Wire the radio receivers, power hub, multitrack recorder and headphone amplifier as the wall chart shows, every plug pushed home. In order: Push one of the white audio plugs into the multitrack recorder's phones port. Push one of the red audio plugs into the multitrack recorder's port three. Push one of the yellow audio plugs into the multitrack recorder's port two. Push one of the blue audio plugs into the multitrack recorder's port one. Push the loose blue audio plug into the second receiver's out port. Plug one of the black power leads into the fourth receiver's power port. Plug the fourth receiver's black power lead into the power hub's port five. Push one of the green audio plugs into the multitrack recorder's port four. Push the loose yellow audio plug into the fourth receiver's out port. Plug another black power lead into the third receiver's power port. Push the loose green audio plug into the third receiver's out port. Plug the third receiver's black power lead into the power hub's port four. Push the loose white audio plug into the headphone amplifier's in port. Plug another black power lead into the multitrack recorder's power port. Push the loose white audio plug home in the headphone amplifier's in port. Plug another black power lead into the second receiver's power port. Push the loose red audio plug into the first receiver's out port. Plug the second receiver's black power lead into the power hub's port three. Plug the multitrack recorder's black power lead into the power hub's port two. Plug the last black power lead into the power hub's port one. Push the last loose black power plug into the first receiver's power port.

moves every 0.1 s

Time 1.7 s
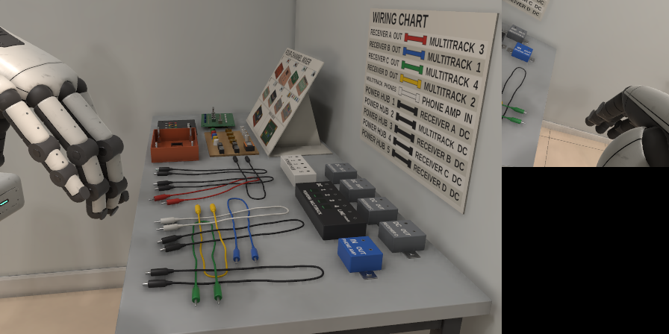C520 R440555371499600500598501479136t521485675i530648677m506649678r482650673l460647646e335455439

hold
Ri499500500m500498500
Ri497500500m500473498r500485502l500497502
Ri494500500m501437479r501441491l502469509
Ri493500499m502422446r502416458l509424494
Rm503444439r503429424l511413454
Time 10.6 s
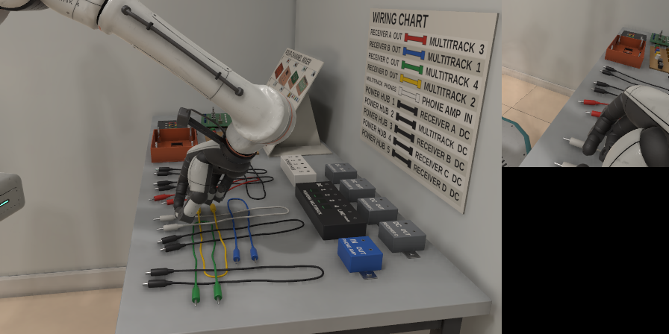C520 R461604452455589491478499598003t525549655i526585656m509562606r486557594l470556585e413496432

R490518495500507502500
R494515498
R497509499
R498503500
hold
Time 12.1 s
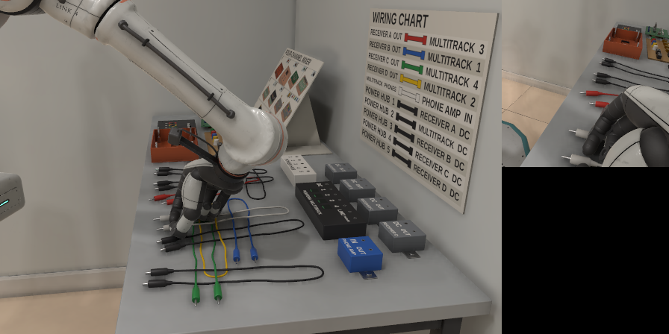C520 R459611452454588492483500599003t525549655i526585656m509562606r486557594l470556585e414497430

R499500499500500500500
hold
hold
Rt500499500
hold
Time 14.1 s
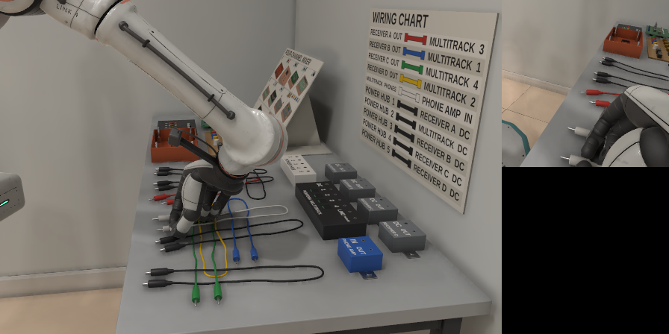C520 R459611452454588492483500599000t525553655i526580657m509561606r486557594l470556585e414497430

Rt500499499i500499499m500501500
Rt500502498i500498498m500501497r500500497l500500498
Ri500497498m500499495r500500496l501500496
R499496500t500504499m500500495r500500496
R499492500m500500495r500500496l501501496
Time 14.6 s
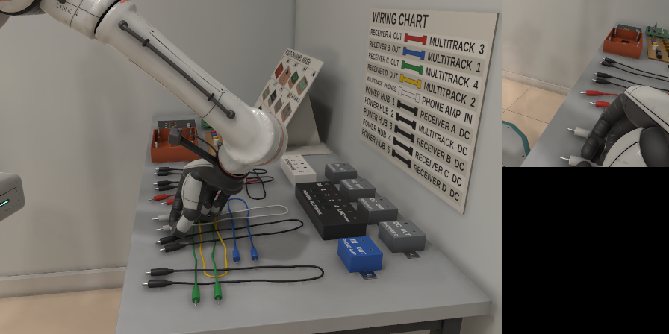C520 R459610452454588492483500599000t524552655i526579657m509562601r486557590l470556581e414497430

R499488500i501496498m500500495r500500496l501501496
R499487499m500500496r500500496
R499491499m500500496r500501496l500501497
Rt500503499i500497499m500501496l500501497
Rt500502499i500498499m500501498r499502498l500501499
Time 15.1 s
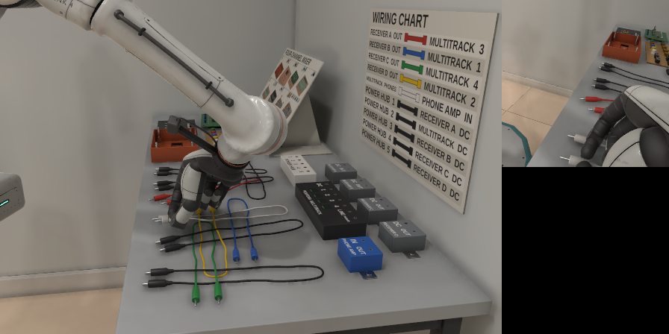C520 R459606452454588492483500599000t524553655i526579657m509562594r486558584l470558576e412495430

Rm500500501r499502500l500500501
hold
Rm500500502r500500501
hold
hold
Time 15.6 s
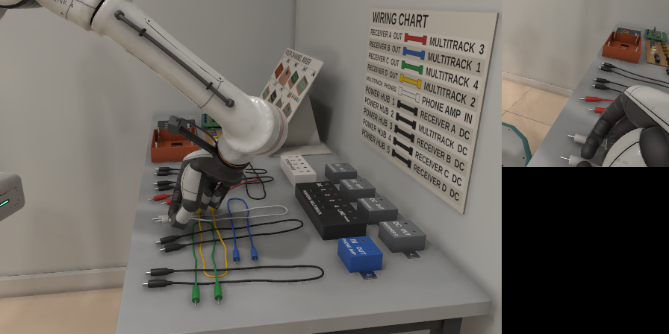C520 R459606452454588492483500599000t524553655i526579657m509562595r486558585l469558577e412495430

hold
hold
R499495500
R500489501499500499500t501504498i501496498
R504482504497501493500t501507497i501494497m500500498r500501498l501500499
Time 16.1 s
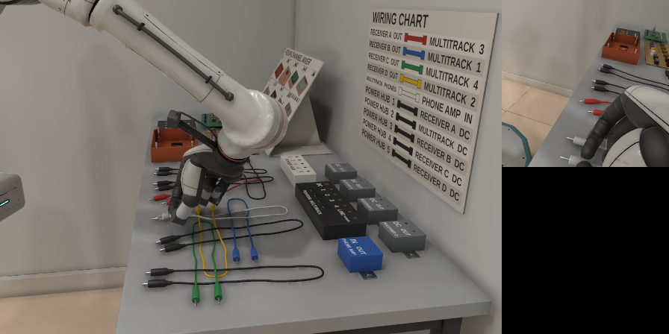C520 R459604452454589492483500599000t524553655i526579657m509562595r486558585l469558577e411493431

R508477508495502486500i501493497m500501496r500501497l501501497
R511476513493502478500t501508496i501493496r500501496
R514479516492502472500t501509495i502491495m500501497l500501497
R514483516491500469500t501510495i502490495m500501498r499501498
R514486516490499467500t501511494i502489494m500500498r499502498
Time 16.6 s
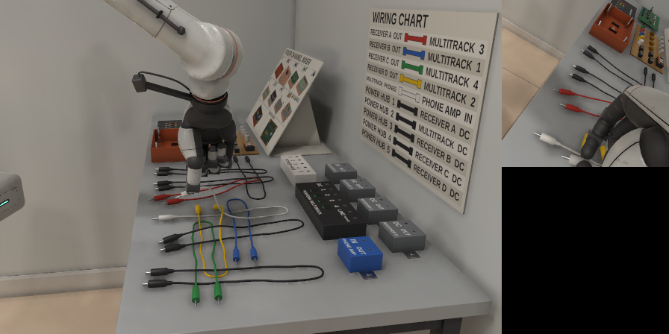C520 R468595458493598479490520597000t525553655i526579657m509564591r486560581l469559573e392473437

R514488516489498468500
R514489516488497469500m500500499
R514491516487498472500
R514492515487499476500
R515491515488501484500
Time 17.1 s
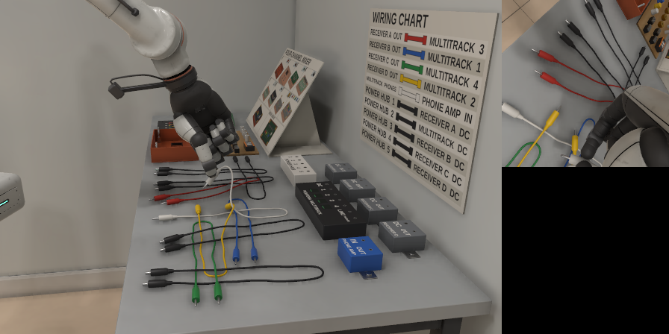C520 R480589466543579455506547588000t525553655i526579657m509564589r485561580l469559573e372462444

R516491515489504491500
R519491515489507495500
R521492513488510497500
R527489512487515497500
R533487510486520495500
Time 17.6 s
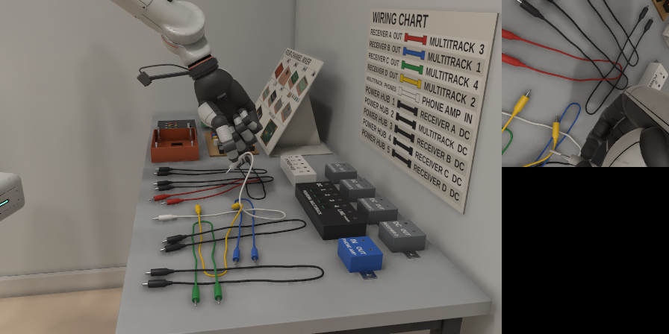C520 R492583472536563431526564572000t525553655i526579657m509564589r485561580l469559573e380468454

R540484503486525491500
R545483492487528487500
R547485482491529484500
R548489476495528480500
R550492472500526476500
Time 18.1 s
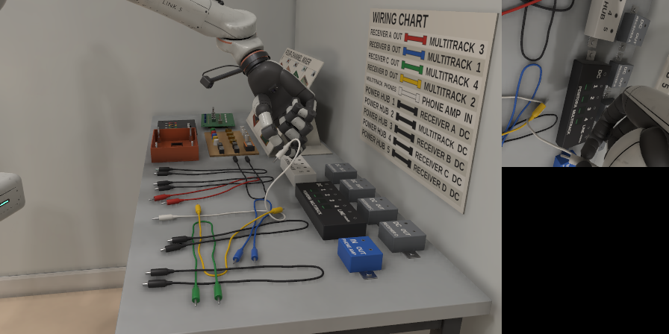C520 R516575464506547412573558536000t525553655i526579657m509564589r485561580l469559573e400487465

R549495471504522475500
R549499468508517475500
R549505467512513474500
R544513469514510476500
R536523474514506480500
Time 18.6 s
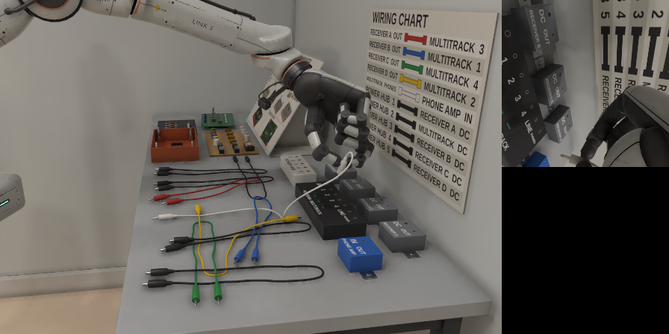C520 R539578450502561421597519517000t525553655i526579657m509564589r485561580l469559573e412500460

R524530481512502484500
R512531488509500488500
R504524495505499493500
R500515497502499497500
R499508498t501510495i502491495l500501499
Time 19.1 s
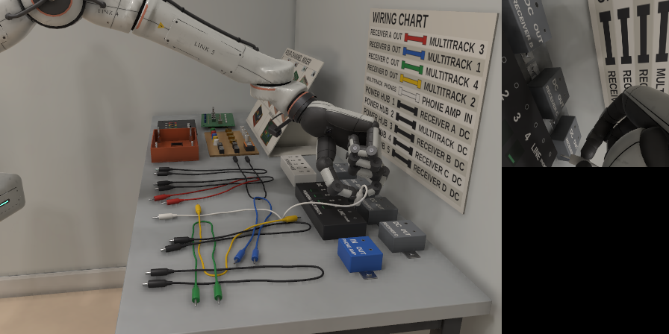C520 R547592445512571430599499516000t525553655i526579657m509564589r485561580l469559573e415503456

Rt500506497i501494497m500500499r500501499
R499500499t500505497i501495497
hold
hold
Rt500505498
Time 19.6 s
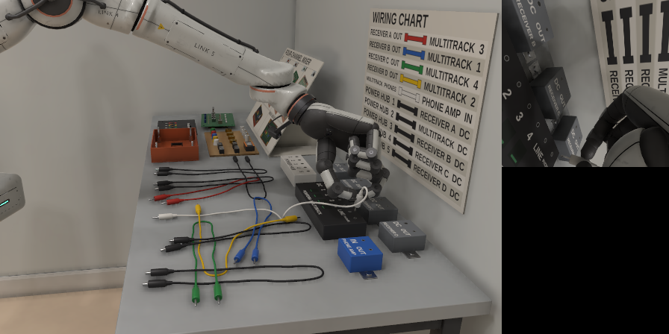C520 R547593445512571430599499516000t524552655i526579657m509564588r486562579l468560572e415503456

hold
hold
hold
R500502496t500506497m500500501
R502504493t500507497i501494497
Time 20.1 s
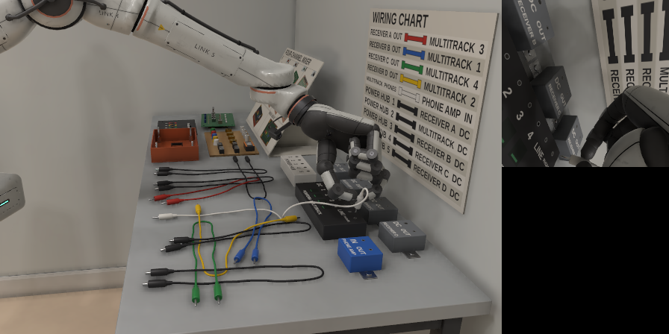C520 R547594444512570430599499516000t524553655i526579657m509564589r486562579l468560572e415503456

R501505494
R500504498
R500504499
R500504498
R498502498
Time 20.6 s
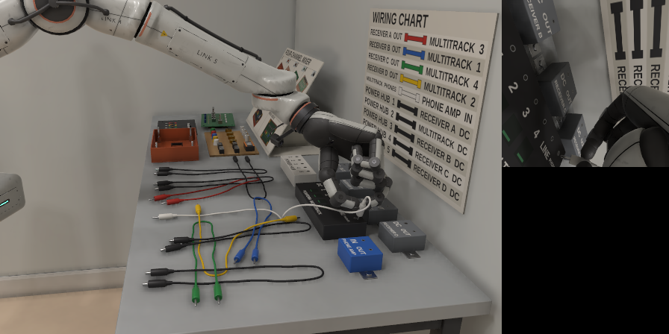C520 R548597443512570430599499516000t524553655i526579657m509564589r486562579l468560572e416505455

R497500498
R498500499
R500500499
R499500500
R497500499t502508496i502492496
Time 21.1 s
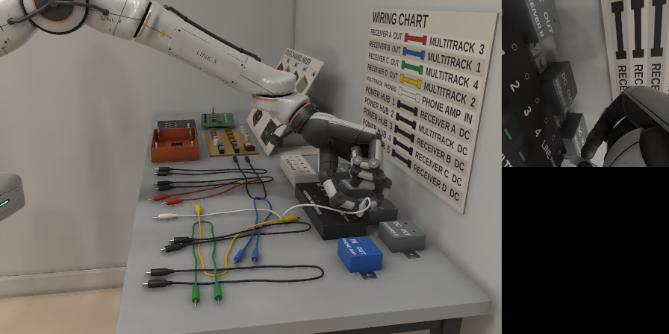C520 R548597443512571430599499516000t523553655i526579657m509564589r486562579l468560572e416505455

R498500500t502510495i502491495
R499500502t502511495i502489494
R499500504t502513494i502488493
R498500505t503514493i503487492
R497501505t503515493i503486492
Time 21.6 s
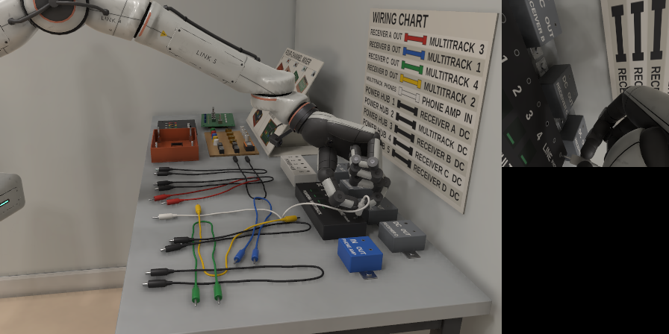C520 R548597445512571430599499516000t524553654i527579657m509564589r486562579l468560572e416505456

R497500505
R497499506t502513494i501487493
R497500507t503514493i502486492
hold
R498501501
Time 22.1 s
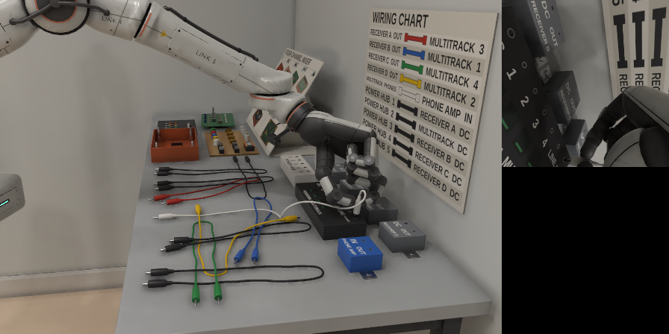C520 R547597447512570430599499516000t523554655i527579657m509564589r486562579l468560572e416505457

hold
hold
hold
hold
hold
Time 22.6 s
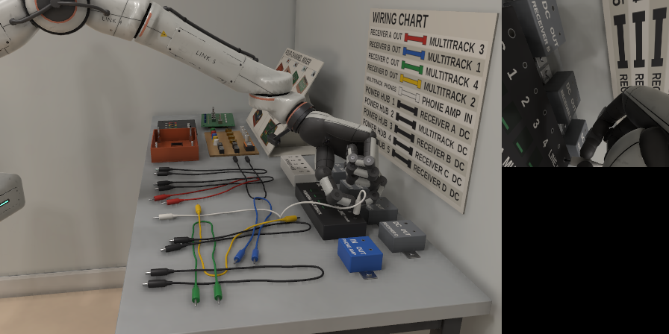C520 R547597447512570430599499516000t523554655i527579657m509564589r486562579l468560572e416506457

hold
R497502500t505522488i504479486m500500501r500499501l501499501
R497504499t506528483i505473481
R497508499t507529482i506472480
R496511499t508530482i507471480m500500499r500501499
R496511499
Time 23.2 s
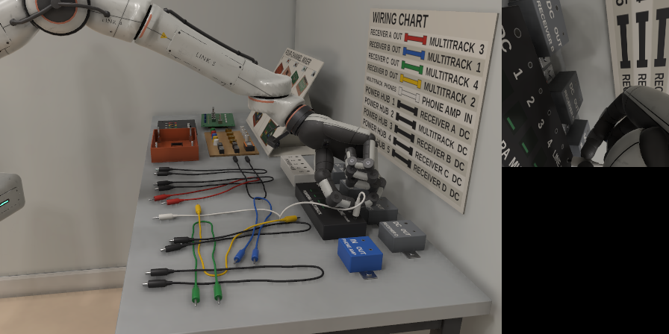C520 R547599448513570430599498516000t522554655i526579657m509564590r486561580l469559573e416506457

R495513498
R495514498t507530482i507470479
R496515499
hold
R496512498
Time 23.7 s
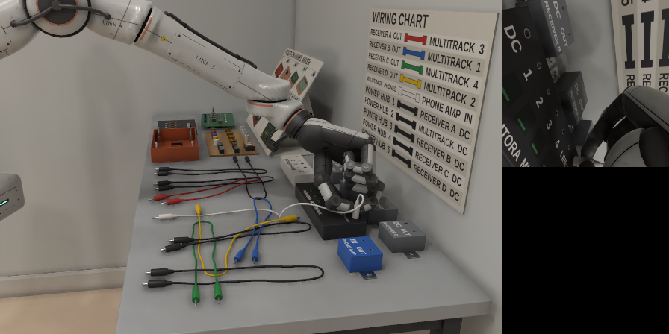C520 R546601448513570430599498516000t521555654i526580658m509564589r486561580l469559573e416507458

hold
hold
R498503498
R500499498
R500496498
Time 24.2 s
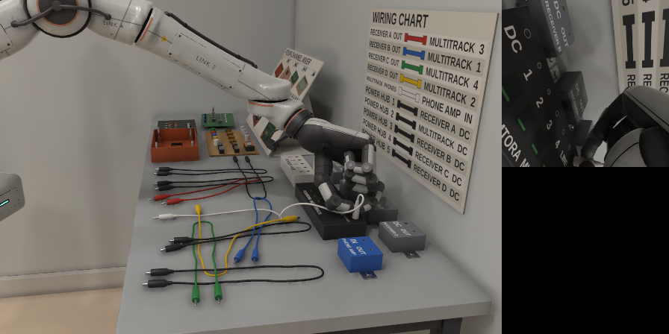C520 R546601448512571430599499516000t521555654i526579658m509564589r486561580l469559573e416507458

R500494498
R500494498
hold
hold
R499502499
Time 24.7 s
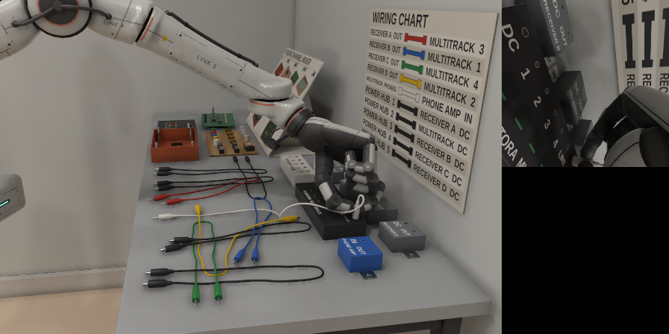C520 R546600448512570430599500516000t522554655i526579658m509564589r486561580l469559573e416507458

R498508498
R497509498
hold
R498506498t505522487i505478484m500499504r500499502l501499502
R499504498t504507495i502493493m500499508r500498504l502496504
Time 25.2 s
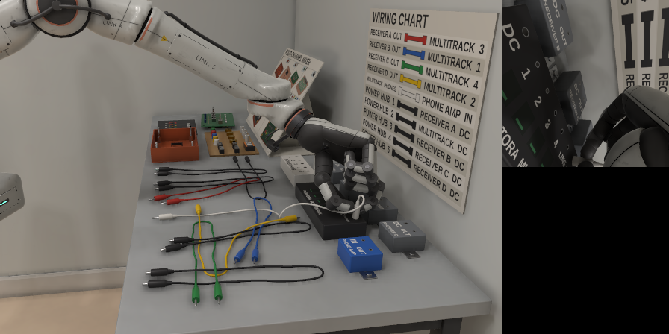C520 R546600448513570430599498516000t522554655i526579658m509564589r486561580l469559573e416507458

Rt503496500i500505498m500498508r500497512l501498507
R499503499t502494500i499507499m499499512r500497510l500499506
R498498501t502494502i499507501l500499504
R497489503t500495501i499504501m499500507r500500503l500500502
R494476507501499501500t500499500i499500500r500500502l501500502
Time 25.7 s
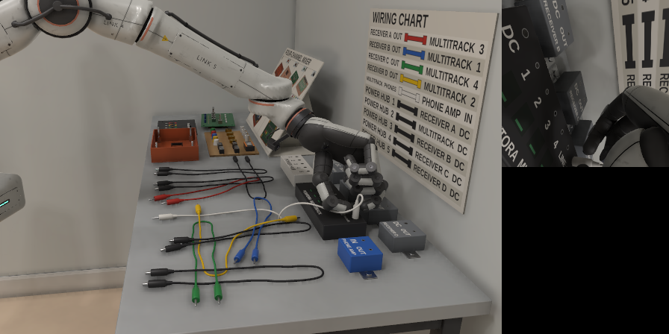C520 R546599448512570430599499516005t525548655i525587657m509561604r486557592l469555581e416506458

R490467510502497502500i500499500r500500502l501500503
R484457512504492506500t500501500
R477454513507487511500l500500502
R472459512509484513500l500500501
R468469511509484514500
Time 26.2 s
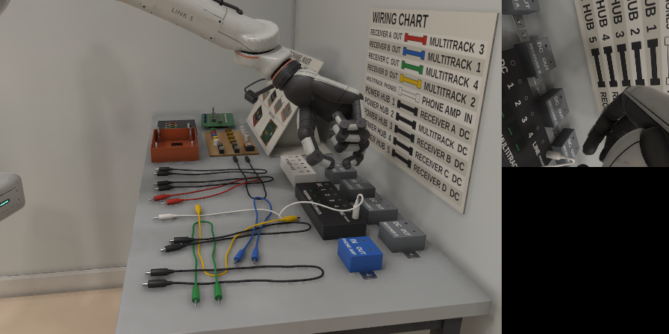C520 R537579455515578439593510535004t525548655i525586657m508561605r486557594l469556584e404487454

R466479511509484514500i500499500
R465485512510484514500m500501500
R465492511510484514500
R465495511510484514500
R464498513510483515500
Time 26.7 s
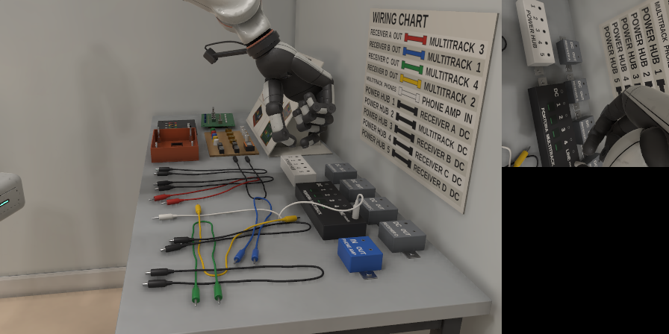C520 R520573462512588453576522561005t525548655i525586657m509562605r486557594l470555584e393475447

R462498513511481517500
R461499514512480518500
R460499515512479518500
R459501516512478519500
R459505516512478519500
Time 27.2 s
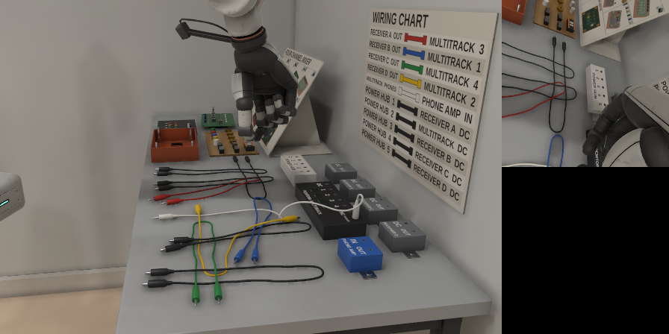C520 R497573473497597475534525591005t525548655i525586657m509562605r486557594l470555584e393474443

R460513516512479519500
R461520516512478520500
R463530515511478520500
R466538513511479519500
R468543511510480518500
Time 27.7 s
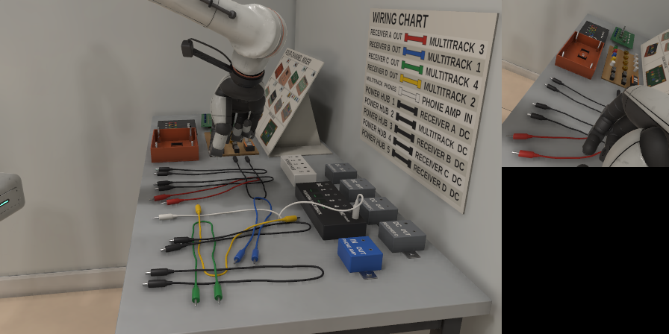C520 R475585482474596489488508599005t525548655i525586657m509562605r486557594l470555584e405486444

R471544508509482516500
R476539504507487513500
R481531499504491509500
R488520498502495505500
R493511498
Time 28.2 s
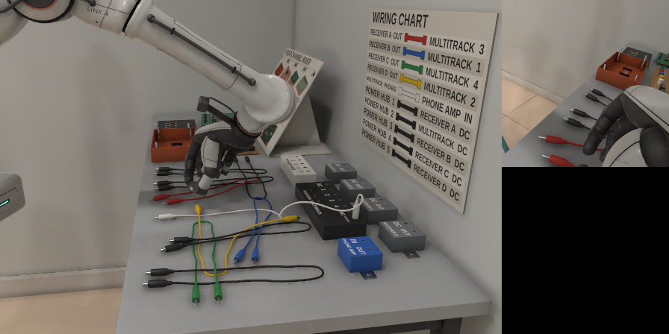C520 R463604484458590491466493594005t525548655i525586657m509562605r486557594l470555584e415501447

R496504498
hold
hold
hold
R496500500499500499500
